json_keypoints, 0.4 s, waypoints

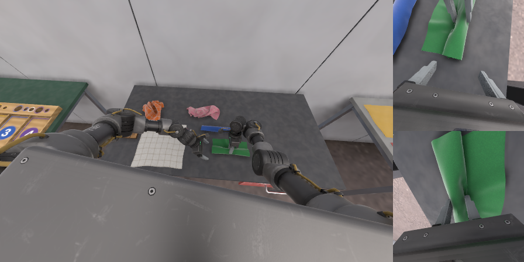R 473 -135 828, -35 -4 -94, 93 11 -35, 31. L 431 17 844, 8 -56 -82, -99 -15 0, 100. Base. Head 12 60. Camera 115 14 1624, 49 10 -87, 21 -98 0
{"right": {"points": [515.2, -130.2, 940.0, 449.6, -137.4, 836.6, 496.9, -131.7, 818.7]}, "left": {"points": [421.5, 84.4, 942.1, 372.1, 7.9, 843.8, 490.3, 25.4, 843.4]}, "base": [0.0, 0.0, 0.000], "head": [0.210, 1.048]}

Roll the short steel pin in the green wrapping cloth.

{"right": {"points": [536.3, -127.9, 930.8, 457.4, -136.9, 838.0, 496.4, -132.2, 815.5]}, "left": {"points": [422.1, 85.0, 941.7, 372.7, 8.5, 843.3, 490.9, 26.0, 842.9]}, "base": [0.0, 0.0, 0.001]}
